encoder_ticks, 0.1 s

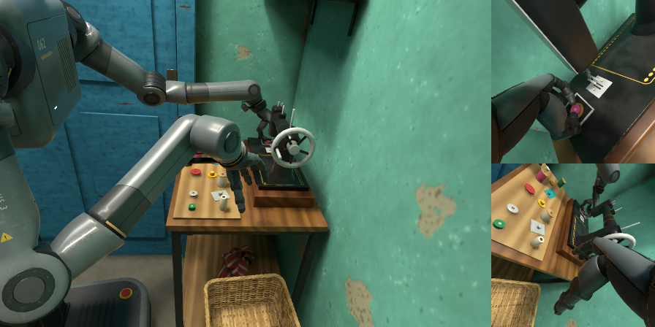R joints 8 29 -25 126 28 -75 -25, 520 -125 134, 30 -16 -94, 49 87 1, 96, tips 17 -13 122, 29 106 123, 6 107 125, -18 107 121. L joints 40 24 -7 57 42 -60 -25, 731 293 62, 2 -2 -100, -90 43 -3, 6, tips 17 -29 108, 25 -59 109, 6 -44 67, -13 -41 60. Torso joints 658. Base. Camera 332 -662 548, 26 82 -50, 96 -25 10
2141,2376,1763,3481,2372,1199,1767,96,17,-13,122,29,106,123,6,107,125,-18,107,121,2508,2317,1971,2692,2531,1363,1763,6,17,-29,108,25,-59,109,6,-44,67,-13,-41,60,658,0,0,2048

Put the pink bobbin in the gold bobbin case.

2140,2376,1763,3481,2372,1199,1767,96,17,-13,122,29,106,124,6,107,125,-18,107,121,2508,2317,1971,2693,2531,1363,1764,2,17,-31,107,25,-57,108,6,-44,67,-13,-41,60,658,0,0,2048
